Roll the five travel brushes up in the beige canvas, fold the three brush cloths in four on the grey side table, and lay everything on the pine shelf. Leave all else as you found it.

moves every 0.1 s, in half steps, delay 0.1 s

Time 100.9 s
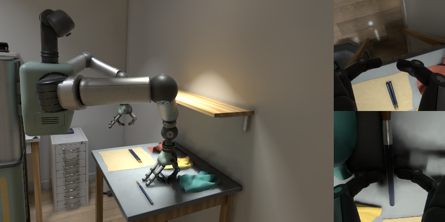C513 R508638503500600500410500457023t500479629i523602630m500519630r477600631e496525443 L444611620510598514598488514022t500521629i523397629m500481630r477397629e374512636

R498498499r500502498
Rt500500501m500500501
Rr500504496
Rr500502498
Rr500504496
Rr500503497
Rt500501500m500499500r500502498
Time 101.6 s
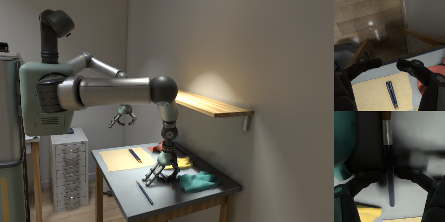C513 R508638503500600500410500457022t500479629i523602630m500519631r477601631e496526442 L444611620510598514598488514022t500521629i523397629m500481630r477397629e374512636

Rt500505500m500495500
hold
Rm500495500
R499502497t500503500m500495500
Rt500503500m500495500
Rm500495500
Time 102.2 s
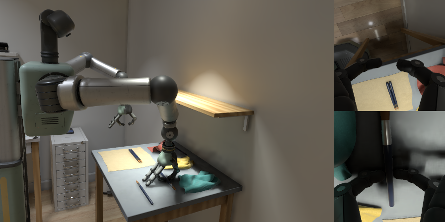C513 R508638503500600500410500457011t500484629i523602630m500513630r477600631e496526442 L444611620510598514598488514022t500521629i523397629m500481630r477397629e374512636

Rt500503500m500498500
R498500499t500500499m500498499r500502498
Rt500502498i500498502m500495497r500499501
Ri500493505r500495504
Rt500503498i500492507m500494497r500493506
R499500497t500503499r500492506
Ri500494505
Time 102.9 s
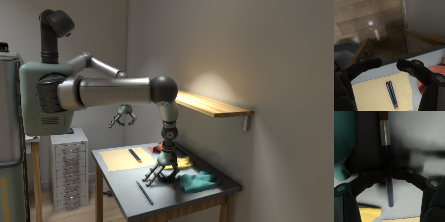C513 R508638503499600500410499457008t500485628i523599633m500510630r477599632e496526443 L444611620510598514598488514022t500521629i523397629m500481630r477397629e374512636

Ri500494505
Ri500493505r500494505
Rt500504499i500492506
hold
R501500498i500493505m500494498r500493505
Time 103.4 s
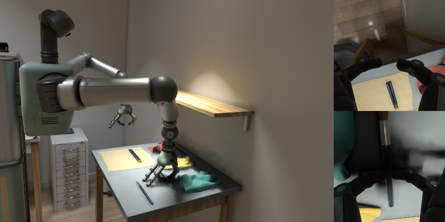C513 R508638503499600500410499457007t500485628i523597634m500510630r477597634e496526443 L444611620510598514598488514022t500521629i523397629m500481630r477397629e374512636

hold
Ri500493505r500493505
hold
hold
R501496498501500498500
R503494499502500497500
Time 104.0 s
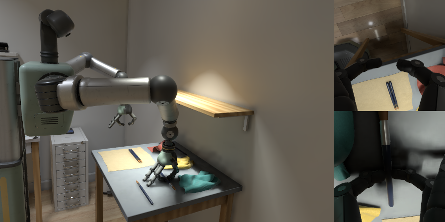C513 R508638503498600499410498457007t500486629i523594636m500510631r477595636e496526443 L444611620510598514598488514022t500521629i523397629m500481630r477397629e374512636

R503490499r500494504
R499486497
R499482497
R498482499r500497502
R498480499
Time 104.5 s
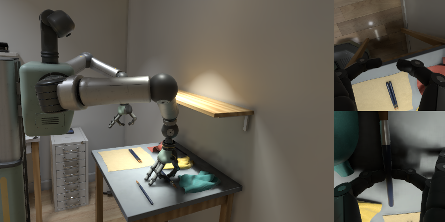C513 R508635503499600500409499457007t500485629i523587641m500510631r477588640e496524442 L444611620510598514598488514022t500521629i523397629m500481630r477397629e374512636

R498482499
R498484499
R498486499
R498488499
R499490497
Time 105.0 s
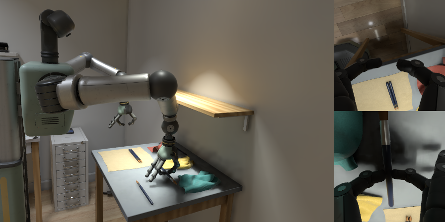C513 R508631503500600500409500457007t500485629i523587642m500510631r477586642e496522440 L444611620510598514598488514022t500521629i523397629m500481630r477397629e374512636

hold
hold
hold
R485498512
R471496529
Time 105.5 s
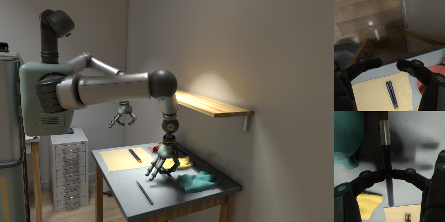C513 R508629503500600500409500457007t500485629i523587642m500510631r477586642e496521440 L444611620510598514598488514022t500521629i523397629m500481630r477397629e374512636

R461494541
R454492551
R450492554e497496555
R450492554
R450490554
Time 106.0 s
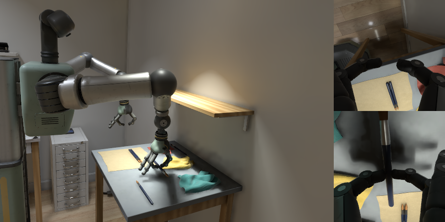C513 R498628515500600500410500457007t500485629i523587642m500510631r477586642e496521450 L444611620510598514598488514022t500521629i523397629m500481630r477397629e374512636

R450492554
R450494554
R450494554
R452498552501500498500
R452500555
